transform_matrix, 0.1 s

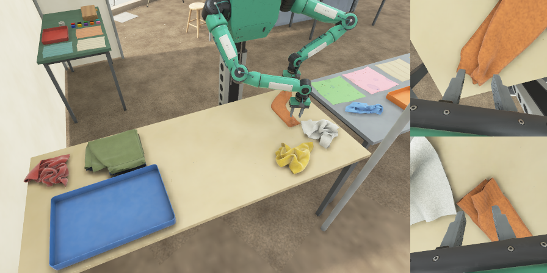R 582 110 850, 0 -1 -100, -43 -90 1, 42. L 293 247 841, -1 -1 -100, -43 -90 1, 42. Base. Camera 1498 -800 1870, -66 23 -72, 34 94 -2
right matrix: 0.902 -0.432 0.000 0.582 -0.432 -0.902 -0.007 0.110 0.003 0.006 -1.000 0.850; gripper: 0.042
left matrix: 0.905 -0.426 -0.006 0.293 -0.426 -0.905 -0.006 0.247 -0.003 0.008 -1.000 0.841; gripper: 0.042
base: 0.000 0.000 0.000

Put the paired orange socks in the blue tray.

right matrix: 0.912 -0.408 0.030 0.581 -0.408 -0.913 -0.012 0.106 0.032 -0.002 -0.999 0.855
left matrix: 0.929 -0.370 -0.007 0.292 -0.370 -0.929 -0.007 0.247 -0.003 0.009 -1.000 0.840
